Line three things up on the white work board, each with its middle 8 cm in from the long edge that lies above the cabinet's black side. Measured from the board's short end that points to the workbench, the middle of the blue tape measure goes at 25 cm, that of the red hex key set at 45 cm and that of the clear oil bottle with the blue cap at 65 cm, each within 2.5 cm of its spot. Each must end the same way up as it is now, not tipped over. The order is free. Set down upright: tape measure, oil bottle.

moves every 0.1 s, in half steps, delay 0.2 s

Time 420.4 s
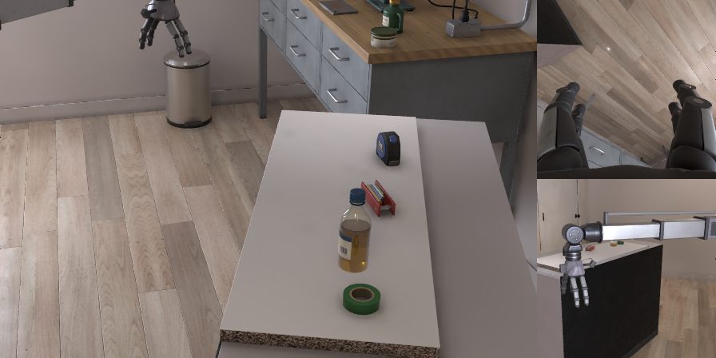C527 R420686821500600500414500551126t518426647i518574647m482574647r482426647e405625801

hold
R500500500505504497500t500506500i500494500m500494500r500506500
R500498498513508493500t500512500i500489500m500489500r500511500
R504496491520512487500t500511500i500489500m500489500r500511500
R513494485525516484500t500509499i500489499m500489499r500511499
R527490475527520482500t500506500i500489500m500489500r500511500
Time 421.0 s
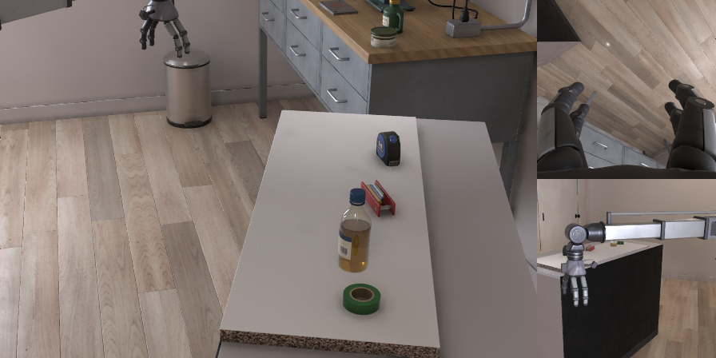C527 R420686821504600506416500554115t518435647i518565647m482565647r482435647e404625799

R539486466526522480500t500505500i500489500m500489500r500511500
R553482455524524478500t500505500i500490500m500490500r500510500
R562480447520526479500t500507500i500496500m500496500r500504500
R570478441518528481500t500508500i500496500m500496500r500504500
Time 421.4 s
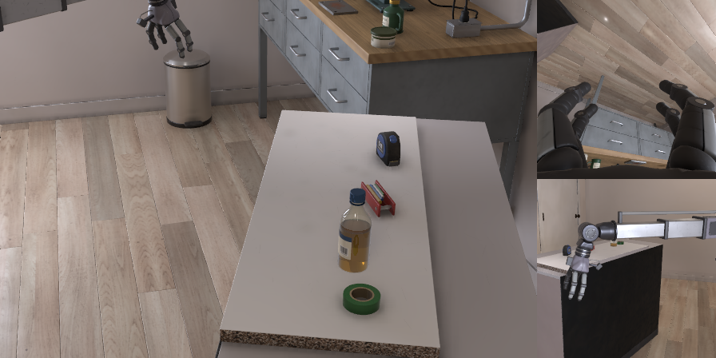C527 R428683816520595523425500566094t518443647i518552647m482552647r482448647e400625784

R578478437516528482500t500498500i500497500m500497500r500503500
R583478432514530482500t500504500i500486499m500486499r500514499
R583482432513532485500t500502500i500499500m500499500r500501500
R583484432509532488500t500505500i500497500m500497500r500503500
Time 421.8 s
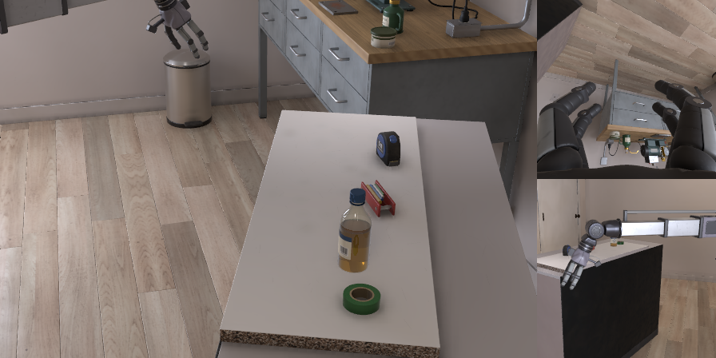C527 R444678802538588529441500580083t518448647i518547647m482547647r482453647e402624769

R585486431510532489500i500506500m500506500r500494500
R584486429508534492500
R582488430506534492500
R582488430507534494500
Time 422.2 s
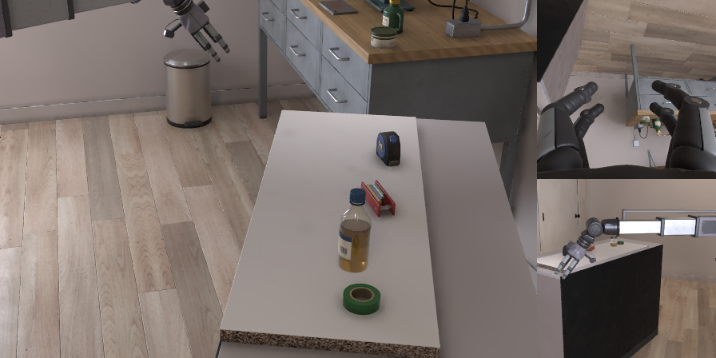C527 R463675787552582525462497592076t518452647i518544647m482544647r482456647e411625756

R582490428507536494500
R580490428507536494500
R580492428506536492500
R579492426504538493500
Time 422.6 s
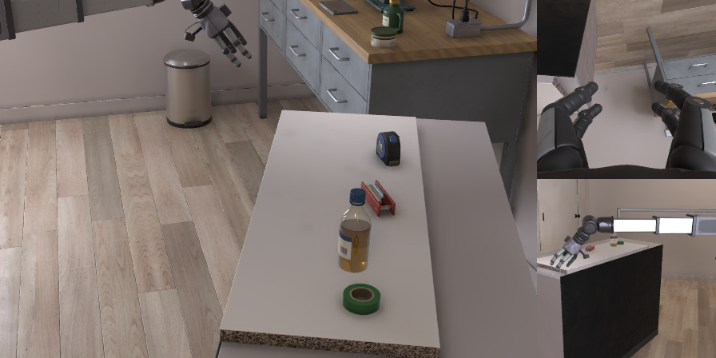C527 R483672769561578512490492599078t518452647i518547646m482547646r482453646e425624746

R579492426505538495500
R579492424505538495500
R577492423503538495500
R577492423503538495500
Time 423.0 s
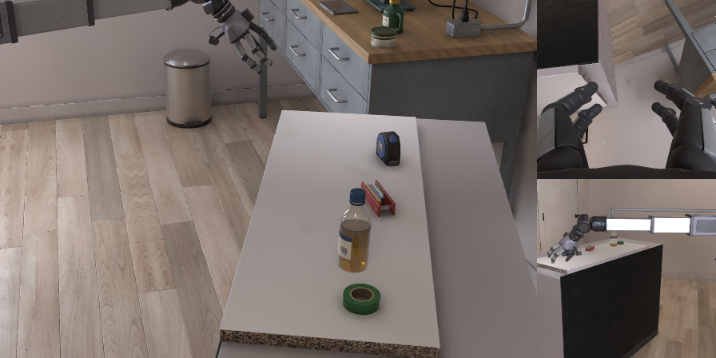C527 R499671754566575500515488598078t518452647i518547646m482547646r482453646e435625742

R575492423503538495500
R574494421503538495500
R576494419503538495500
R575496417501536496500
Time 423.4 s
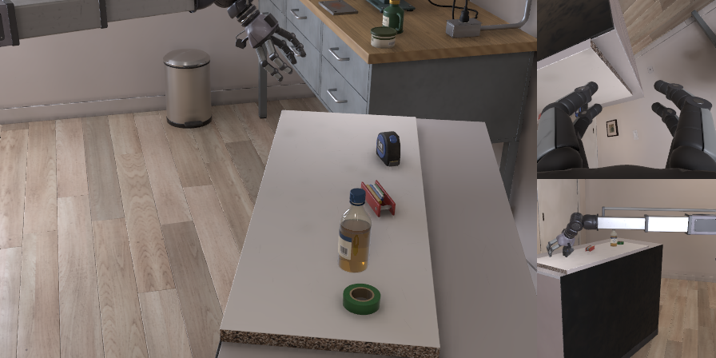C527 R515669737566573482541484590078t518452647i518547646m482547646r482453646e450625736

R573496417501536496500
R571496418501536496500
R569496418501534496500
R569496416501534496500
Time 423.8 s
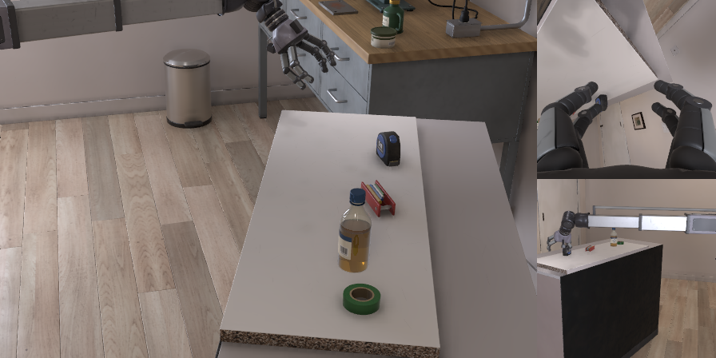C527 R531669718561572466564481575078t518452647i518547646m482547646r482453646e469625729

R569498416501534496500
R569498418501532496500
R565498419501530496500
R560498422501530498500
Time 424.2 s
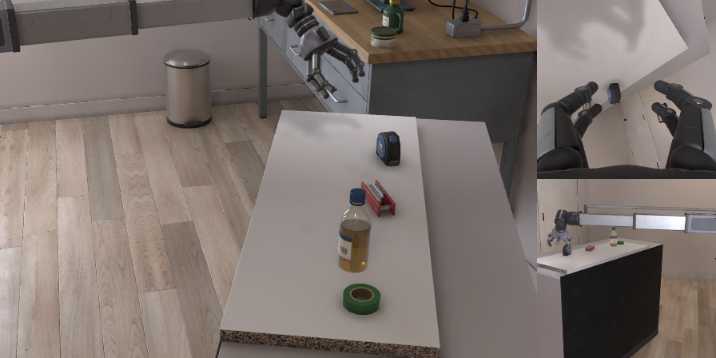C527 R546668699552571452580478556078t518452647i518547646m482547646r482453646e488625721

R557500427501528498500
R556500432501526498500
R548500440501522498500
R541498445500520498500
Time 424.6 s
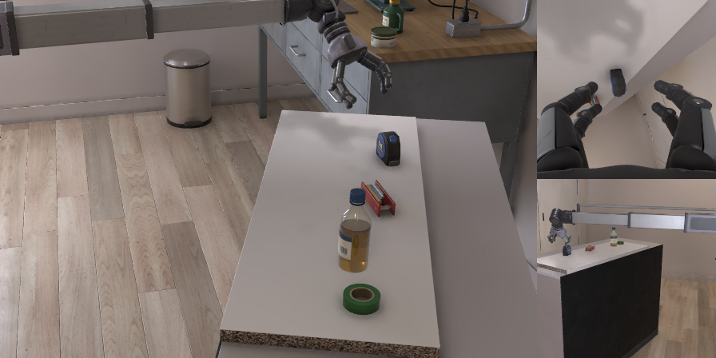C527 R559668682542570443590476537078t518452647i518547646m482547646r482453646e507625711

R535498455500516498500
R521500475500510498500
R508500490
hold
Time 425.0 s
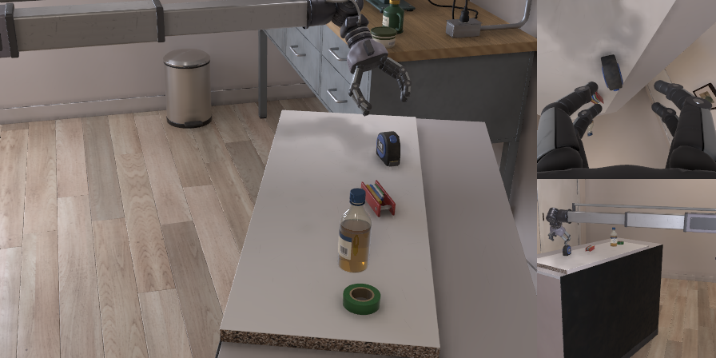C527 R567668671535570438594475524078t518453647i518547646m482547646r482453646e520625703

R500500500
hold
R500506500e500506500
R500520500e500520500
R500532500e500532500
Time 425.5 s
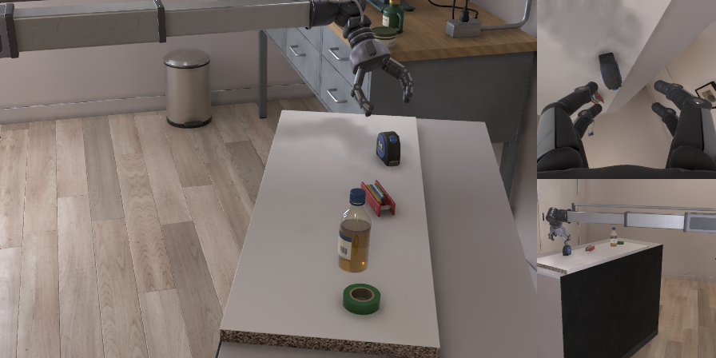C527 R567668671535570438594474523078t518453647i518547646m482547646r482453646e522625702

R500536500e500534500
R500526500e500526500
hold
hold
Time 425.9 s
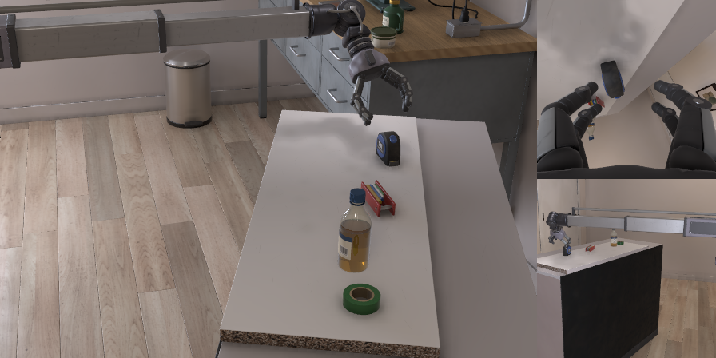C527 R567674671535570438594474524078t518453647i518547646m482547646r482453646e522630703

hold
hold
R496512484506500507500t500502500i500498500m500498500r500502500
R494524466511498514500t500505500i500495500m500495500r500505500
R495530452516496515500
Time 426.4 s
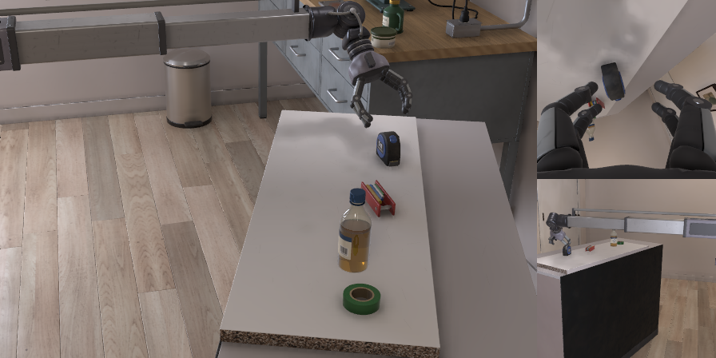C527 R567675671535570438594474524078t518453647i518547646m482547646r482453646e522632703

R497530453520496514500t500504500i500495500m500495500r500505500
R501526459519496510500t500504500i500495500m500495500r500505500
R504522466516496509500t500504500i500495500m500495500r500505500
R504516474513498505500t500505500i500495500m500495500r500505500
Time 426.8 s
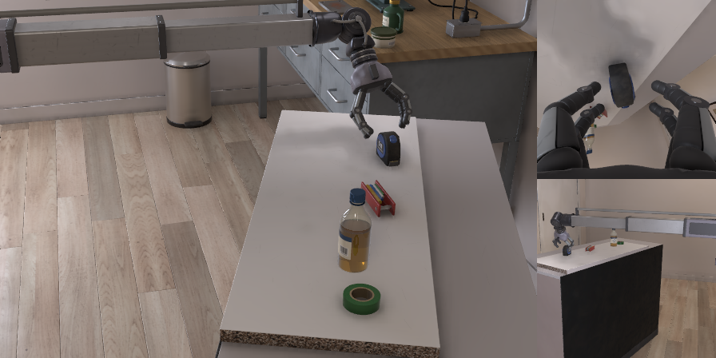C527 R566681661528581448596482523068t518458647i518542646m482542646r482458646e525632686

R505510487509498502500t500505500i500495500m500495500r500505500
R503504493504500501500t500505500i500495500m500495500r500505500
R501502498502500500500t500505500i500495500m500495500r500505500
Rt500505500i500495500m500495500r500505500
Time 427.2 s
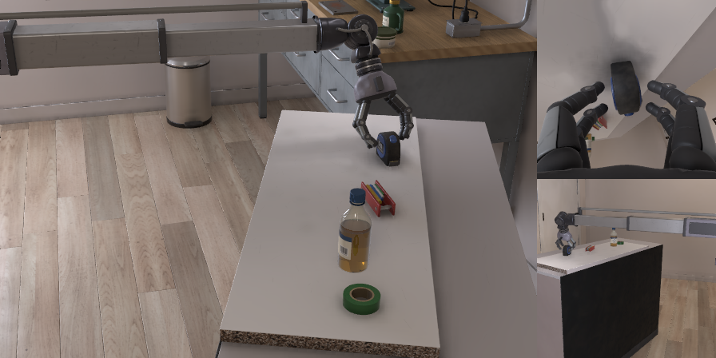C527 R567684657526586456596483524057t518464647i518536646m482536646r482464646e526632680

Rt500505500i500495500m500495500r500505500
Rt500505500i500495500m500495500r500505500
Rt500506500i500495500m500495500r500505500
Rt500506500i500495500m500495500r500505500
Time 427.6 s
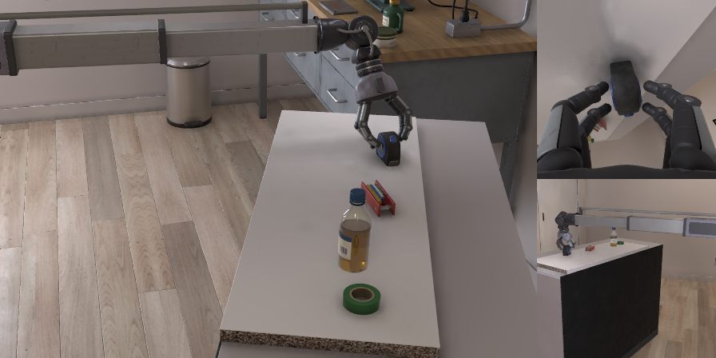C527 R567684657527586456596482523047t518469647i518531646m482531646r482469646e526632679

Rt500506500i500495500m500495500r500505500
Rt500506500i500495500m500495500r500505500
Rt500500499i500495500m500495500r500505500
Ri500495500m500501500r500505500
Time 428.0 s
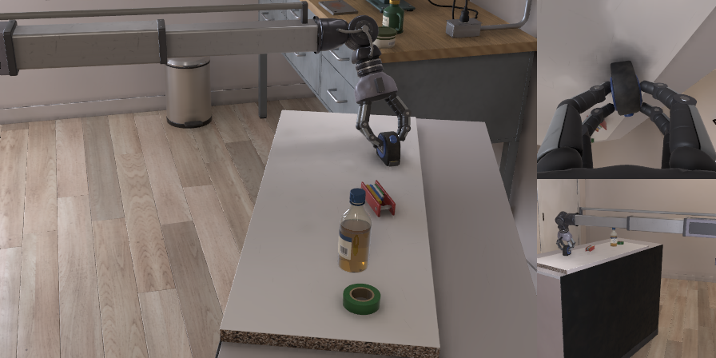C527 R567684657527586456596482523034t518475647i518525646m482526647r482475646e526632679

Ri500501500m500501500r500505500
Rt500506499i500496499m500494499r500505499
Rt500513497i500486495m500483495r500514495
R500500500t500518494i500476490m500474490r500522490
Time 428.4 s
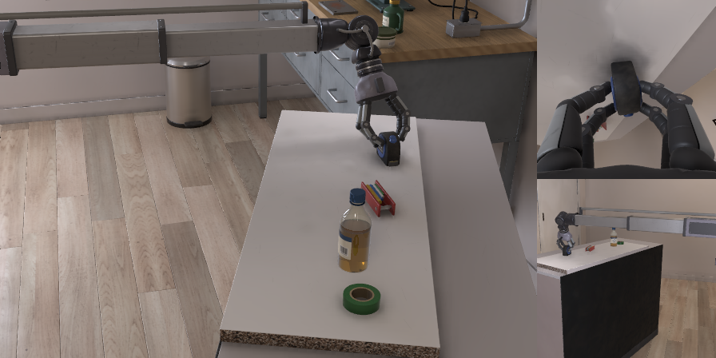C527 R567684657527586456596482523031t518475646i518522647m482525647r482478647e526632679

R498498500498500500500t500517493i500474489m500473489r500524489
R499490504491502498500t500517494i500475490m500475490
R498480509483504496500i500476491
R497472513476504493500
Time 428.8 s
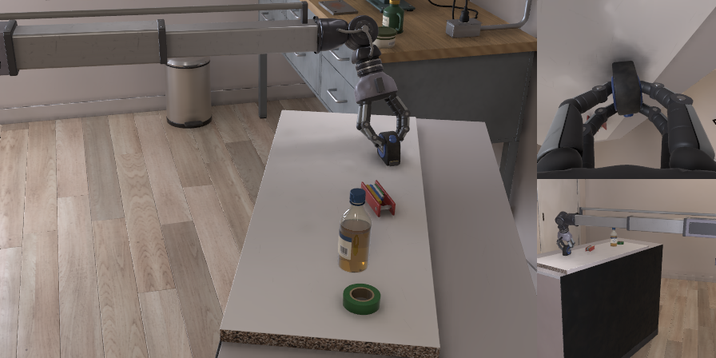C527 R567684657526586456596483523027t519479646i518521646m482523646r482480646e526632680

R497466515476504493500
R496476511483502496500
hold
hold
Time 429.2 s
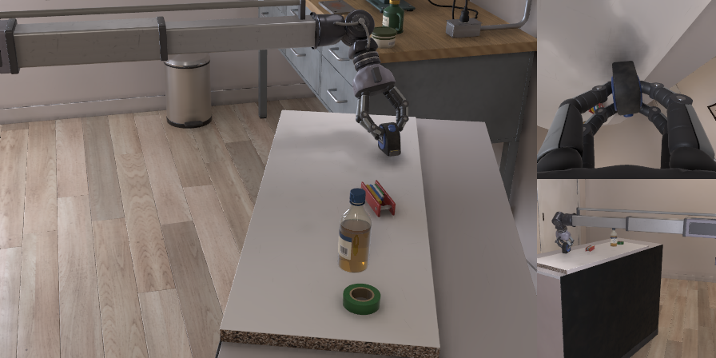C527 R567679659528577443596482523027t519479646i518521646m482523646r482480646e525631689

R500500500
R496500501
R468498503498494500500
R434496507496488501500
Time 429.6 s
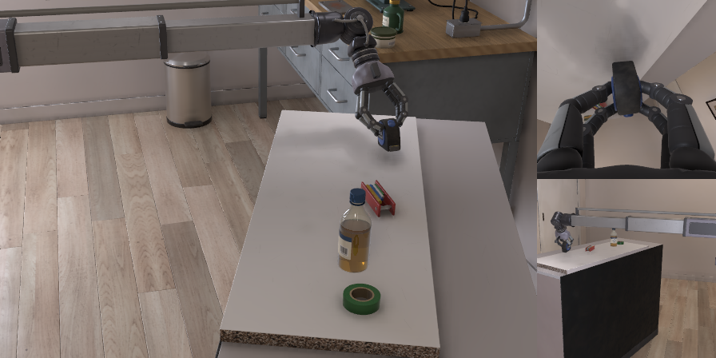C527 R567678659528575440596483524027t519479646i518521646m482523646r482480646e525631690

R404494512495482503500
R393496515495480503500
R388498514497478503500
R388502512497476505500
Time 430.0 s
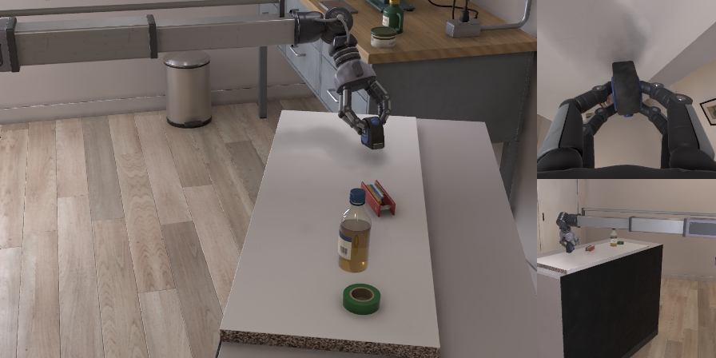C527 R554677660532574441594485532027t519479646i518521646m482523646r482480646e510631691

R394508512502474508500
R406514511504476509500
R426518509509480512500
R449522504513482513500
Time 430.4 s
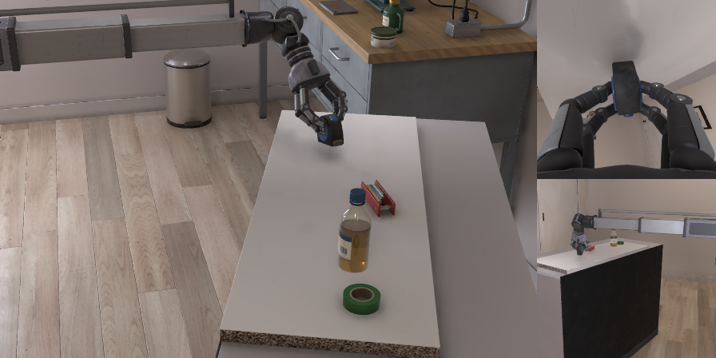C527 R531678663540575447587488548027t519479646i518521646m482523646r482480646e482632690

R479522499515490513500
R497518497513496511500
R503510497
R500504498502500501500
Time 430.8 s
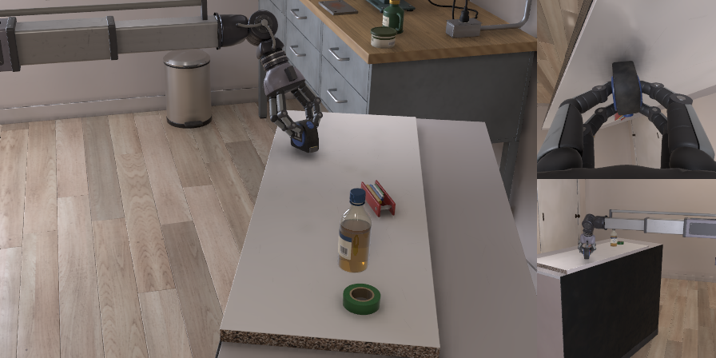C527 R519682665539582458581491558027t519479646i518521646m482523646r482480646e471631685

hold
hold
R501504498502500501500t500513495i500482494m500481494r500518493
R503508495505500503500t500505498i500494498m500494498r500506498
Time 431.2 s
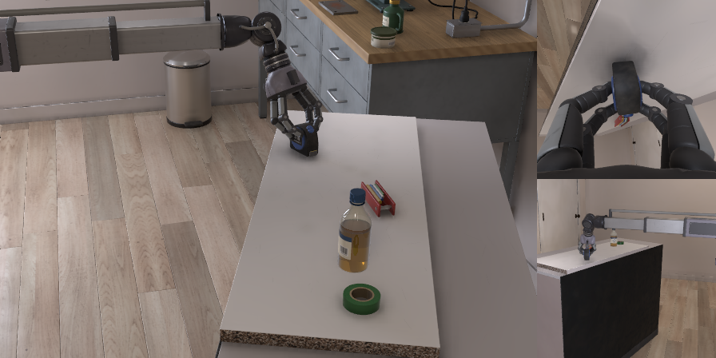C527 R519683665537585462581491558027t519479646i518521646m482523646r482480646e472631683

Rt500499500i500501500m500501500r500499500
Rt500499500i500501500m500501500r500499500
Rt500498500i500502500m500502500r500499500
R502500500t500498500i500502500m500502500r500499500
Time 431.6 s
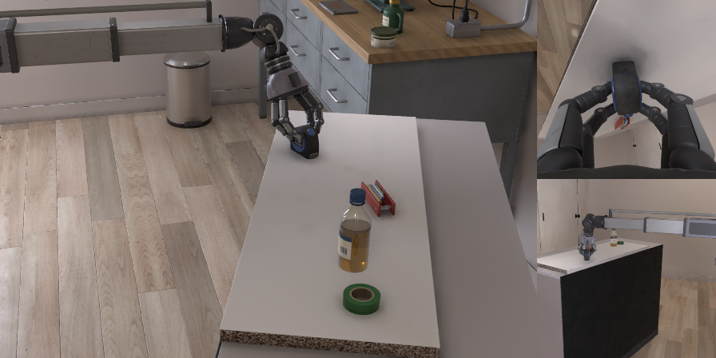C527 R520684664536586463581491558029t519477646i518522646m482524646r482479646e473632681

R512498483496504501500t500495500i500506500m500506500r500493500
R527496465494510501500t500489500i500511500m500511500r500486499
R541496447493516504500t500485500i500516500m500515500r500483500
R549494437491520504500m500511500
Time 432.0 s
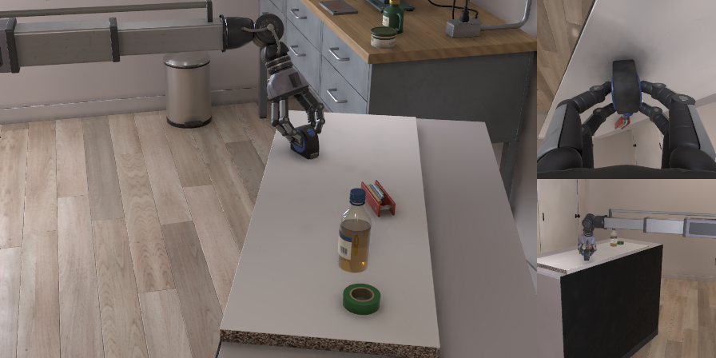C527 R521684662535586462582492557035t519474646i518525646m482526646r482476647e475632680

R562492440490522502500m500507500
R573492444490522502500
R574494438493520504500
R570496428495520503500
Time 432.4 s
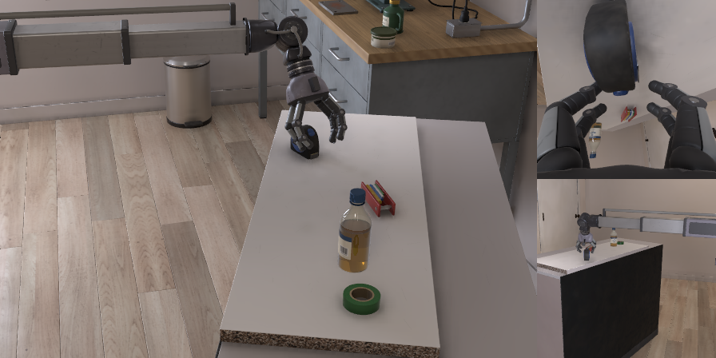C527 R531683650527584453589497546064t519460646i518540646m482540646r482460647e489632675

R559496419498516500500
R551498410500514500500
R540500409500510500500
R532500415500508500500
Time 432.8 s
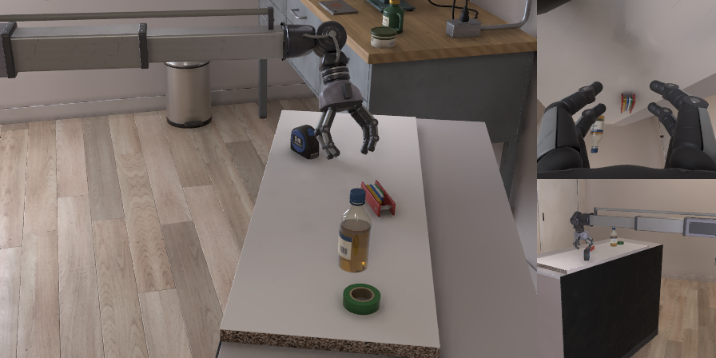C527 R545682635518582446595500533065t519459646i518541646m482541646r482459647e509632665

R525500422500506500500
R519500438502504500500
R510500465
hold
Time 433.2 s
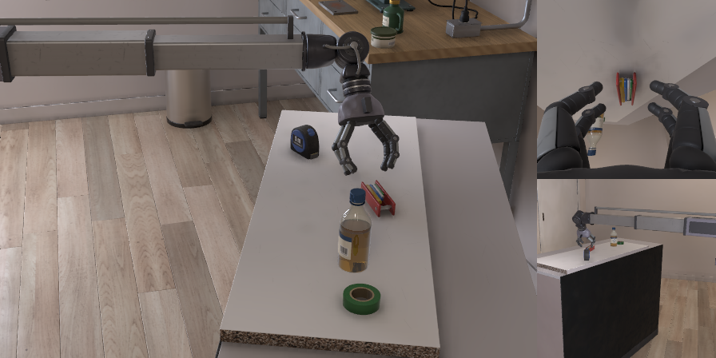C527 R553682616514582445596501526065t519459646i518541646m482541646r482459647e519632649

hold
hold
R500510492509500502500t500503500i500497500m500497500r500503500
R503520485520502506500t500505500i500495500m500495500r500505500
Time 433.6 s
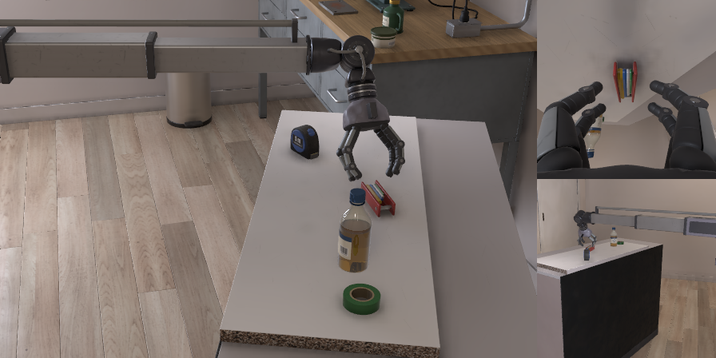C527 R554683612514583446597500526065t519459646i518541646m482541646r482459647e520632644

R505526478526502506500t500505500
R507528476528500508500t500505500i500495500m500495500r500505500
R505526478528500508500t500505500i500495500m500495500r500505500
R504520481526500506500t500505500i500495500m500495500r500505500
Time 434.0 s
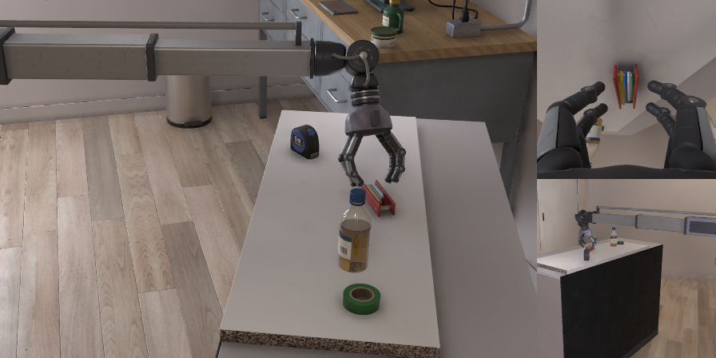C527 R554686609511589456597500525058t519464646i518537646m482537646r482463647e522631637

R503512487519500504500t500505500i500495500m500495500r500505500
R503506493513500503500t500505500i500496500m500495500r500505500
R501504498t500505500i500496500m500495500r500505500
Rt500505500i500496500m500495500r500505500
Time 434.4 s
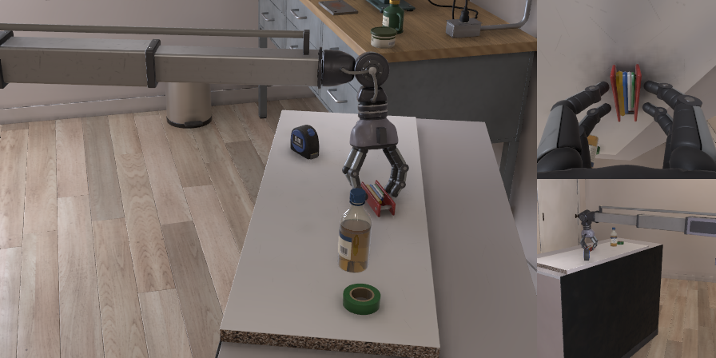C527 R555691606507596473597500525047t519469646i518532646m482532646r482468647e526632624

R498500500t500505500i500496500m500495500r500505500
Rt500505500i500496500m500495500r500505500
Rt500505500i500496500m500495500r500505500
Rt500499500i500501500m500501500r500505500
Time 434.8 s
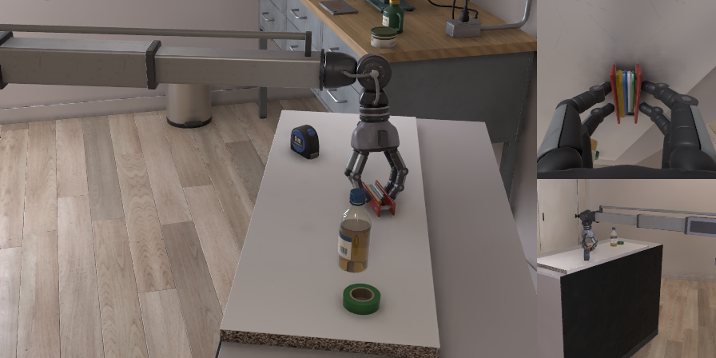C527 R555691605506597475597500525036t519475646i518527646m482526647r482474647e526632622

Rt500506498i500492498m500491497r500509497
Rt500512495i500482494m500481493r500518493
Rt500518493i500474491m500473490r500524490
R500498500
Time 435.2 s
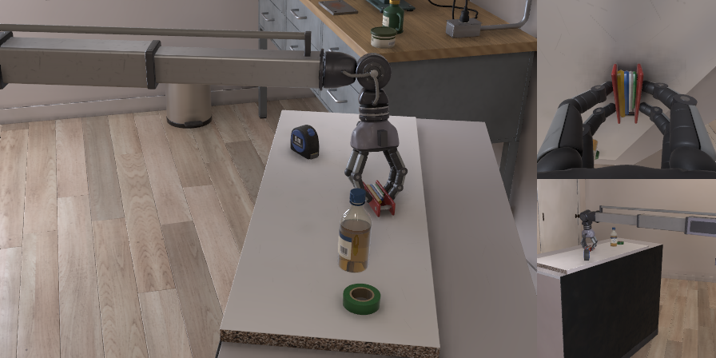C527 R555691605506597475597500525032t519478646i518525646m482525646r482478646e526632622

R499492502491500498500
R499486506478500495500
R498478511470500493500
R496472511465500492500
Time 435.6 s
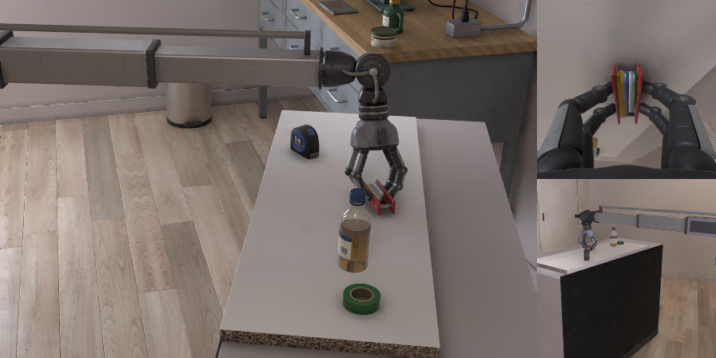C527 R555690605507595471597500525030t519478646i518525646m482524646r482478646e526632624

R496466509465500490500
R498466509469500491500
R499476504482500494500
Rm500478492
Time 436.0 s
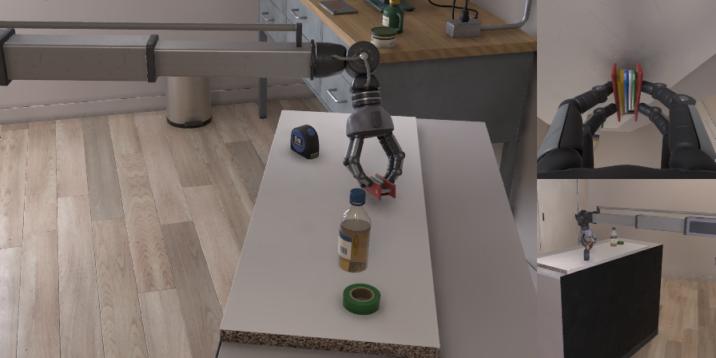C527 R555684607513585448597500525030t519478646i518525646m482524646r482478646e522632637

Rm500481493r500518493
hold
R494500501
R473498506498500500500
R447494512496500499500
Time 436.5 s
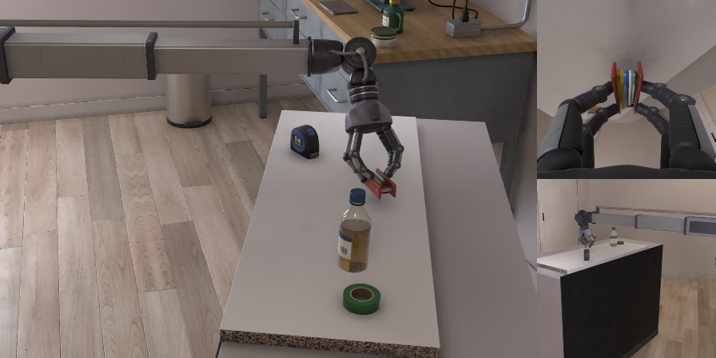C527 R555682607515582444597499525030t519478646i518524646m482520645r482481645e521631641

R424494518496500499500
R412494520496500499500
R405498522498500500500
R403502523502500501500
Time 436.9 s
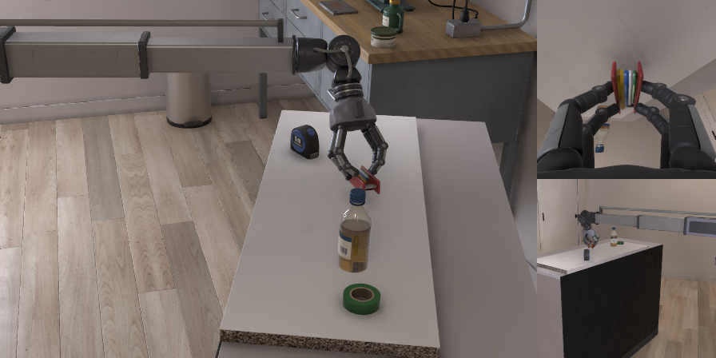C527 R545681609515580443597500525030t519478646i518524646m482520645r482481645e511631644

R408510519509500502500
R417518515515500505500
R436524509522500507500
R456528504527500508500
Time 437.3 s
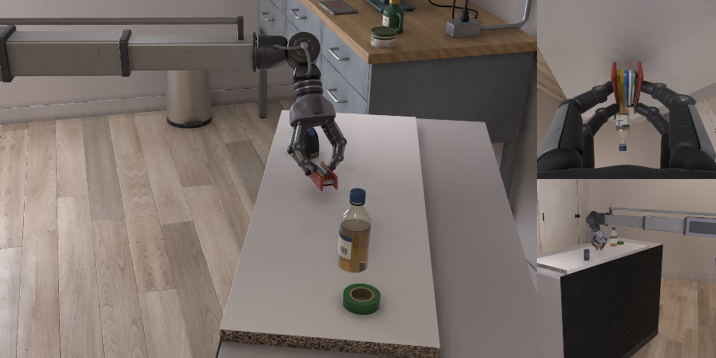C527 R524682614515582444597500525030t519478646i518524646m482520645r482481645e490631647

R479526499526502506500
R495520495524502507500
R503512495
R502504500504500501500i500475490
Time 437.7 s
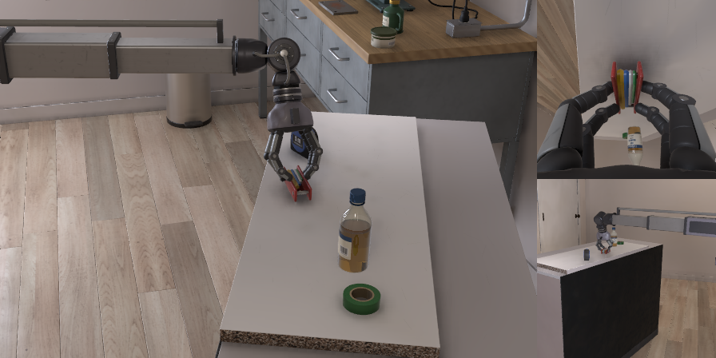C527 R514687616511591459597500525030t519478646i518524646m482520645r482481645e482631641

hold
hold
R502506500504500501500t500513495i500481493m500486495r500513495
Rt500505499i500493499m500495499r500505499
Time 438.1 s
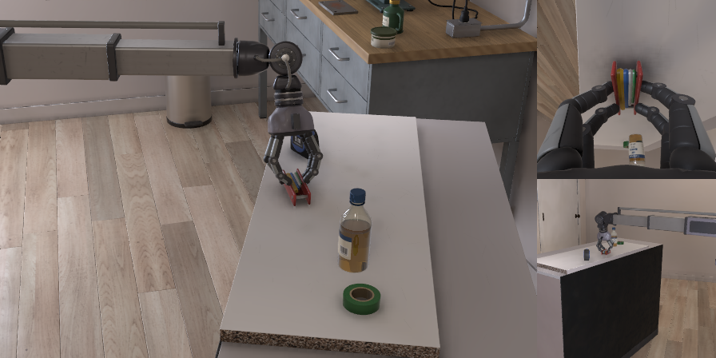C527 R514688615509593464597500524030t519478646i518524646m482520645r482481645e483631637

R502506500504500501500t500499500i500501500m500501500r500499500
Rt500499500i500501500
Rt500498499i500502499m500503500r500498500
R503502495t500498500i500502500m500503501r500497501
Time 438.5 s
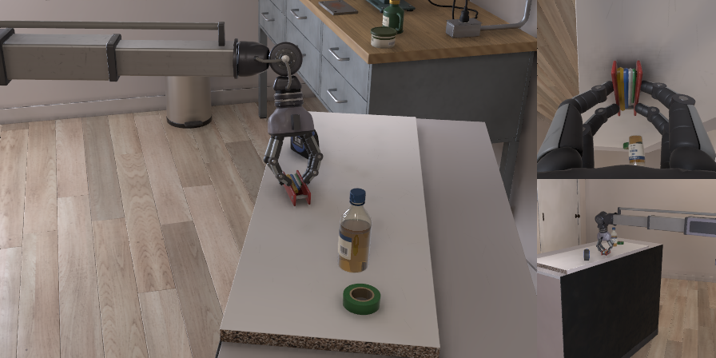C527 R514689615509593466597500524033t519477647i518525647m482520645r482481645e483632637

R507498478496498499500t500494500i500505500m500508501r500491501
R513492458489496498500t500489500i500510500m500516502r500482502
R517488439485496497500t500485500i500515500m500519501r500478501
R520484428483496496500t500483500i500518500m500520501r500479501
